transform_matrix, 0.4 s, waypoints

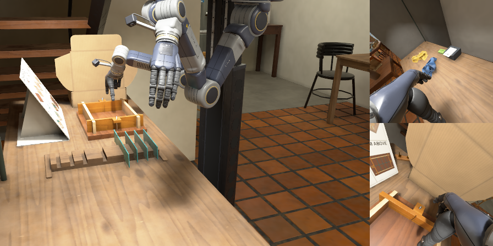R 120 -470 858, 6 -4 -100, -48 -87 1, 71, tips 15 -12 123, 16 106 123, 6 43 76, -10 40 65, -22 39 60. L 553 198 1071, 9 -13 -99, -74 -67 2, 96, tips 15 12 123, 21 -106 124, 4 -106 125, -13 -107 122, -28 -104 102. Base. Camera 1239 814 1328, -75 -56 -34, -61 79 3
right matrix: 0.873 -0.484 0.057 0.120 -0.483 -0.875 -0.038 -0.470 0.068 0.006 -0.998 0.858; gripper: 0.071; thumb: 0.015 -0.012 0.123; index: 0.016 0.106 0.123; middle: 0.006 0.043 0.076; ring: -0.010 0.040 0.065; little: -0.022 0.039 0.060
left matrix: 0.669 -0.738 0.092 0.553 -0.727 -0.675 -0.125 0.198 0.154 0.017 -0.988 1.071; gripper: 0.096; thumb: 0.015 0.012 0.123; index: 0.021 -0.106 0.124; middle: 0.004 -0.106 0.125; ring: -0.013 -0.107 0.122; little: -0.028 -0.104 0.102
base: 0.000 0.000 0.000

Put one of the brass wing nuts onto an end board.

right matrix: 0.882 -0.469 0.055 0.123 -0.467 -0.883 -0.045 -0.470 0.070 0.014 -0.997 0.868; gripper: 0.059; thumb: 0.015 -0.001 0.124; index: 0.015 0.094 0.126; middle: 0.006 0.043 0.075; ring: -0.010 0.040 0.066; little: -0.021 0.039 0.060
left matrix: 0.669 -0.738 0.092 0.552 -0.727 -0.675 -0.126 0.198 0.155 0.017 -0.988 1.071
